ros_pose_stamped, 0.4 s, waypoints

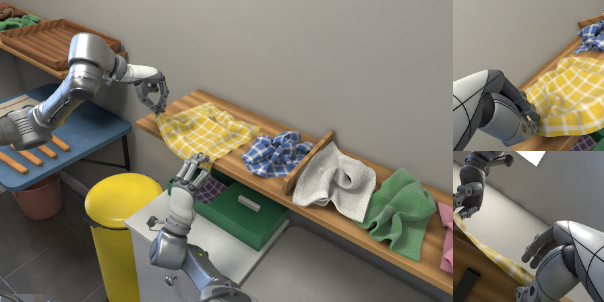R 663 -89 1065, 95 16 27, -27 -4 96, 38, tips 14 23 134, 25 78 135, 6 77 135, -11 43 71. L 679 105 1143, 23 -8 -97, -95 17 -24, 0, tips 18 -44 133, 26 -56 135, 7 -54 134, -11 -46 61. Base. Camera 162 -572 1637, 62 51 -60, 67 -74 7
right_pose: {position: {x: 0.6631, y: -0.0885, z: 1.0646}, orientation: {x: 0.388, y: 0.461, z: 0.608, w: 0.516}}
right_gripper: {position: 0.0382}
right_thumb: {thumb_x: 0.0140, thumb_y: 0.0230, thumb_z: 0.1341}
right_index: {index_x: 0.0255, index_y: 0.0777, index_z: 0.1352}
right_middle: {middle_x: 0.0063, middle_y: 0.0772, middle_z: 0.1352}
right_ring: {ring_x: -0.0105, ring_y: 0.0433, ring_z: 0.0713}
left_pose: {position: {x: 0.6792, y: 0.1055, z: 1.1429}, orientation: {x: -0.635, y: 0.762, z: -0.107, w: 0.064}}
left_gripper: {position: 0.0000}
left_thumb: {thumb_x: 0.0175, thumb_y: -0.0439, thumb_z: 0.1334}
left_index: {index_x: 0.0258, index_y: -0.0562, index_z: 0.1353}
left_middle: {middle_x: 0.0068, middle_y: -0.0545, middle_z: 0.1340}
left_ring: {ring_x: -0.0107, ring_y: -0.0461, ring_z: 0.0605}
base: {forward: 0.0000, left: 0.0000, turn_left: 0.000}

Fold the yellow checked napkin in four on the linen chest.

right_pose: {position: {x: 0.6560, y: -0.0893, z: 1.0704}, orientation: {x: 0.398, y: 0.470, z: 0.602, w: 0.508}}
right_gripper: {position: 0.0251}
right_thumb: {thumb_x: 0.0154, thumb_y: 0.0295, thumb_z: 0.1341}
right_index: {index_x: 0.0255, index_y: 0.0710, index_z: 0.1352}
right_middle: {middle_x: 0.0063, middle_y: 0.0689, middle_z: 0.1352}
right_ring: {ring_x: -0.0106, ring_y: 0.0439, ring_z: 0.0713}
left_pose: {position: {x: 0.6793, y: 0.1054, z: 1.1429}, orientation: {x: -0.635, y: 0.762, z: -0.107, w: 0.064}}
left_thumb: {thumb_x: 0.0196, thumb_y: -0.0623, thumb_z: 0.1258}
left_index: {index_x: 0.0229, index_y: -0.0454, index_z: 0.1306}
left_middle: {middle_x: 0.0061, middle_y: -0.0477, middle_z: 0.1307}
left_ring: {ring_x: -0.0107, ring_y: -0.0461, ring_z: 0.0604}
